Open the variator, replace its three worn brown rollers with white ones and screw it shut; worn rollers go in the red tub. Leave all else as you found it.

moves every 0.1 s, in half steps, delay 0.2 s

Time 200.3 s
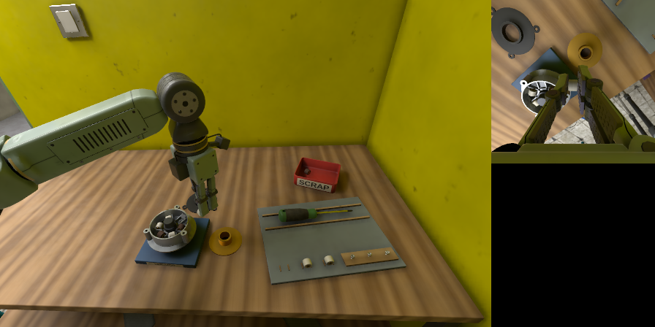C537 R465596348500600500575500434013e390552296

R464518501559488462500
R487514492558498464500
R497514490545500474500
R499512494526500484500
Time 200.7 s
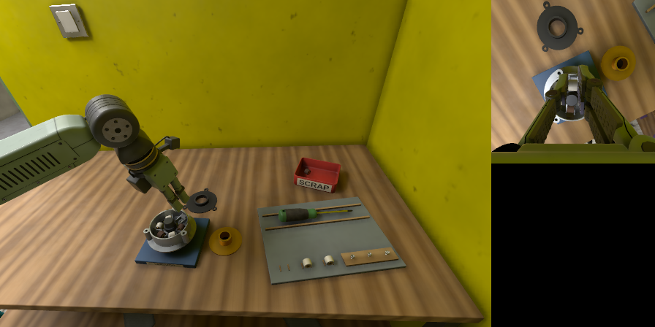C537 R452601352524589539585500447013e368567272

R499508496513502492500
R500504498
hold
hold
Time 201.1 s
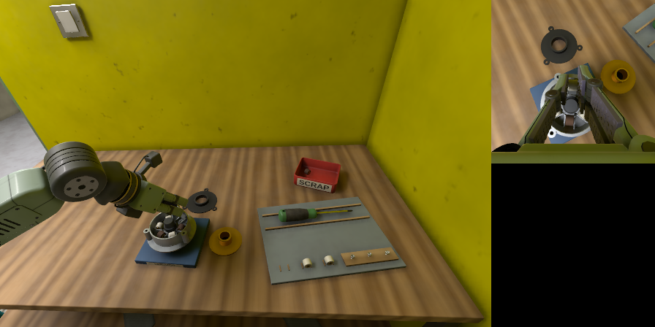C537 R451602351531581550584500447013e364575264

R500512500
R500522500
R500522500
R500516500
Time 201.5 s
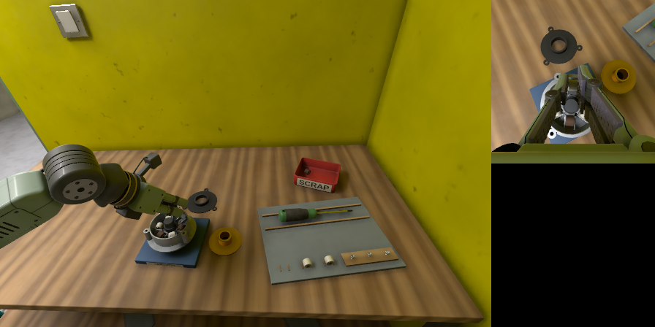C537 R451604351531581550584500446013e364576264

R500514500
R500512500
R500506500
hold
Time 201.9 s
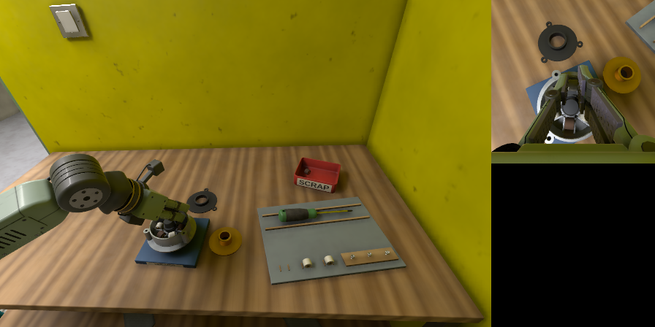C537 R452608351531581550584500446013e364578264

hold
R500502502500498500504
hold
hold
hold
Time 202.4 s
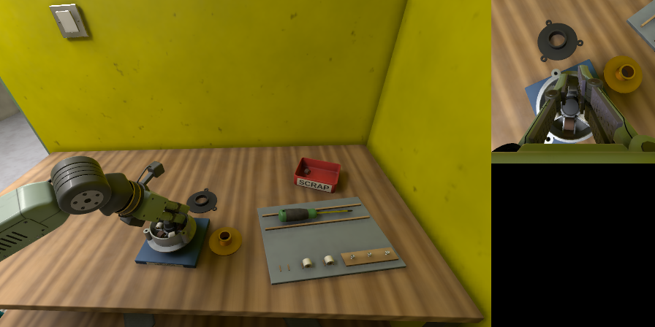C537 R451608351531581550585500447016e364578264

hold
hold
R500490500
R500478500498502500500
R500470500492500503500
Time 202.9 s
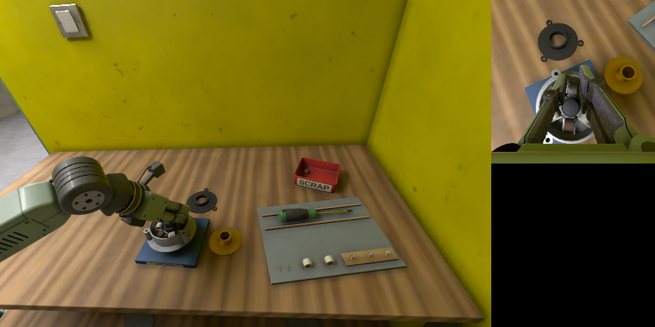C537 R452607351531581550585500447018e364578264

R503470504483500510500
R505474509467500521500
R508480511450502533500
R511482505443516540500
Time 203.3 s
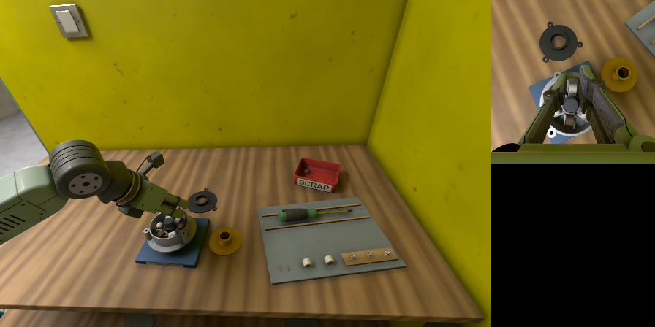C537 R452601352524589538585500447018e369567273

R514482496447534540500
R516486484468556529500
R517494473488576514500
R510502468501580492500
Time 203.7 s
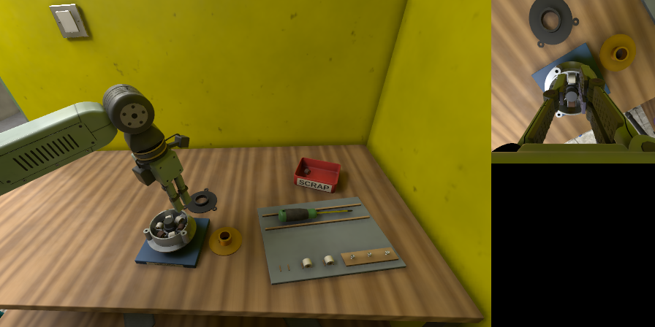C537 R454598352503600503573500432018e386552292

R506506471504574473500e461572481
R497514480505548449500e442608460
R491518491502522429500
R486516498500504427500
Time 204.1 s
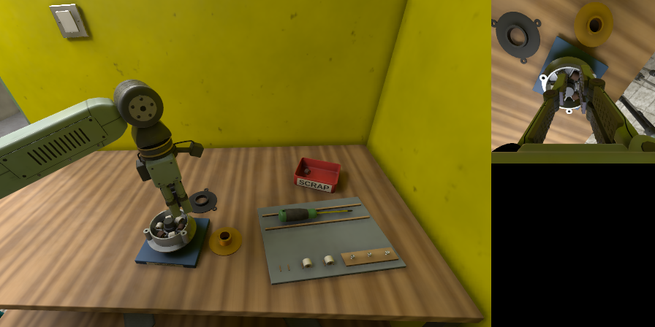C537 R457598345515599500527496404018e379566288

R486514500498496440500
R492516501498496458500
R494516501498498472500
R498510500
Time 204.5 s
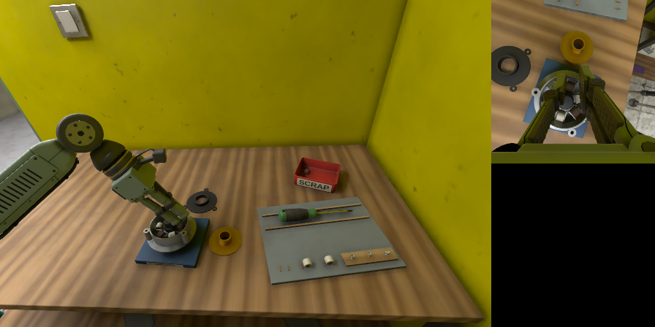C537 R454602345559581499519485403018e371591276

hold
R500500500500500500500
hold
R500502500
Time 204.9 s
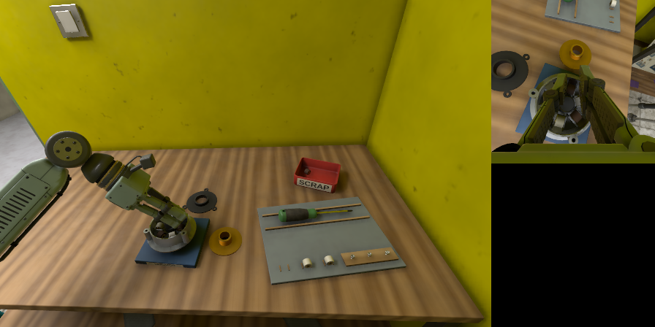C537 R453604345566575499518483403018e371595275

R500510500
R500520498
R500522500
R500518500
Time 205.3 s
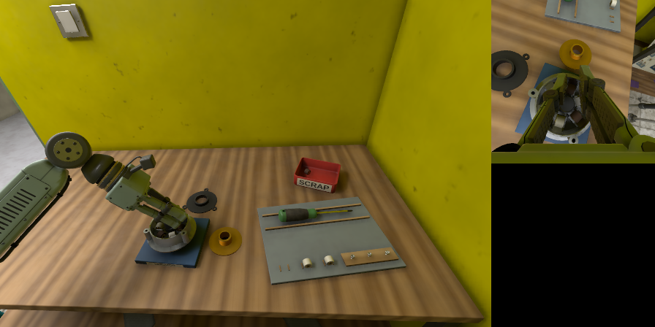C537 R453606345566575499518483403018e371597274

R500516500
R500516500
R500510500
hold
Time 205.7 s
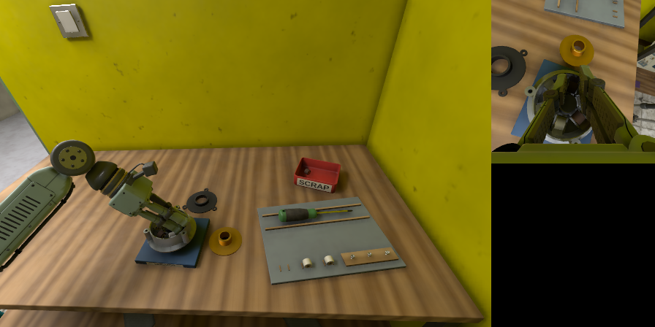C537 R453609345566575499518483403017e371599273

hold
R500506500498500502493
hold
hold
hold
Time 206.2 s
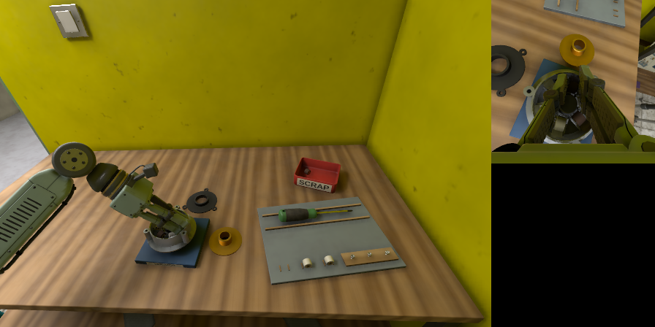C537 R453609345566575498518482403014e371599273

hold
hold
R498494500
R500482500
R502468500501500508500
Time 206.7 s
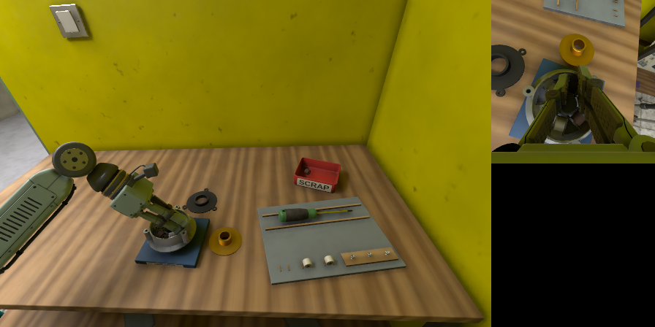C537 R453609345566575498518482403013e371598274

R504462499502502518500
R510468501502504542500
R516474500503506566500
R531476504504506584500
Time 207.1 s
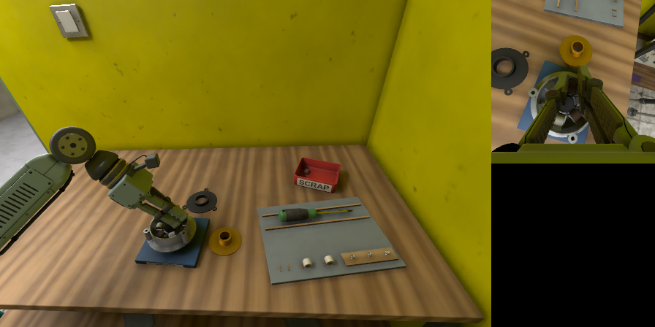C537 R454602345553585498519486403013e372586279

R546474514508502584500
R576476538511490551500
R603484558514480510500
R614492567515478492500
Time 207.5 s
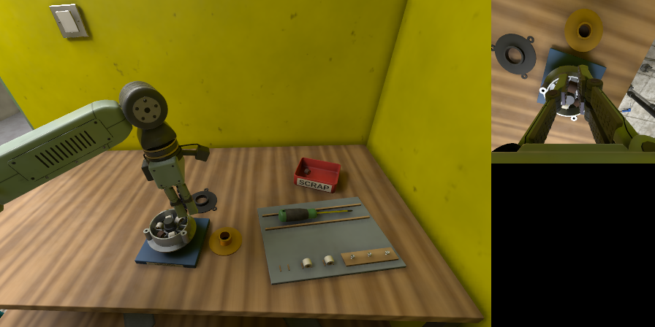C537 R465597348503600503523502403013e390556297

R621498570514476486500
R620500568514476486500
R618504568516476484500
R618506568516478484500
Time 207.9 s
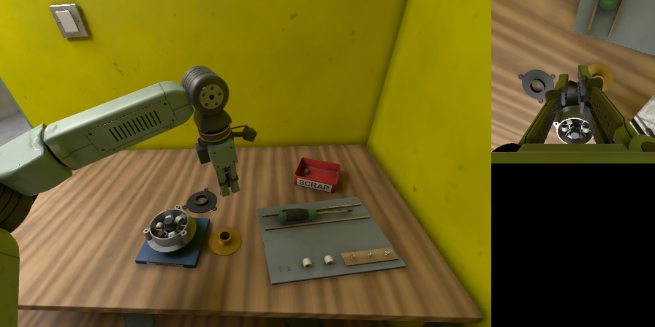C537 R493596364508599514542510410013e409553310

R620508568514478484500
R620512568514476482500
R618514568514476482500
R619516570513478480500
